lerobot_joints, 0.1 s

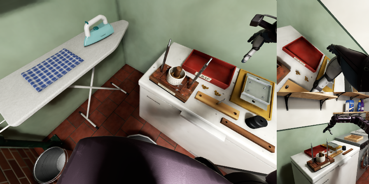R joints 119 60 -110 101 72 -76 65, 544 -299 280, 0 0 -100, 93 -37 0, 81, tips 13 -31 89, 18 110 90, 3 111 91, -10 111 88, -26 104 71. Torso joints 700. Base. Head 15 60. Camera 115 14 554, 47 13 -87, 27 -96 0
{"j1.pos": 119.2, "j2.pos": 60.0, "j3.pos": -109.9, "j4.pos": 101.4, "j5.pos": 72.1, "j6.pos": -75.7, "j7.pos": 64.6, "grip.pos": 100, "thumb_x.pos": 12.9, "thumb_y.pos": -30.9, "thumb_z.pos": 89.1, "index_x.pos": 17.9, "index_y.pos": 110.2, "index_z.pos": 89.5, "middle_x.pos": 3.1, "middle_y.pos": 110.8, "middle_z.pos": 91.3, "ring_x.pos": -10.3, "ring_y.pos": 110.8, "ring_z.pos": 87.9, "little_x.pos": -25.9, "little_y.pos": 104.5, "little_z.pos": 70.7, "t1.pos": 699.8, "forward.pos": 0.0, "left.pos": 0.0, "turn_left.pos": 0.0, "pan.pos": 15.4, "tilt.pos": 60.5}

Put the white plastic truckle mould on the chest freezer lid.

{"j1.pos": 126.3, "j2.pos": 49.6, "j3.pos": -117.5, "j4.pos": 98.9, "j5.pos": 77.9, "j6.pos": -74.1, "j7.pos": 71.1, "grip.pos": 100, "thumb_x.pos": 12.4, "thumb_y.pos": -30.8, "thumb_z.pos": 88.9, "index_x.pos": 17.9, "index_y.pos": 110.3, "index_z.pos": 89.5, "middle_x.pos": 3.2, "middle_y.pos": 110.9, "middle_z.pos": 91.2, "ring_x.pos": -10.0, "ring_y.pos": 110.7, "ring_z.pos": 87.4, "little_x.pos": -26.3, "little_y.pos": 105.7, "little_z.pos": 68.9, "t1.pos": 698.6, "forward.pos": -0.1, "left.pos": 0.0, "turn_left.pos": 0.0, "pan.pos": 15.4, "tilt.pos": 60.5}
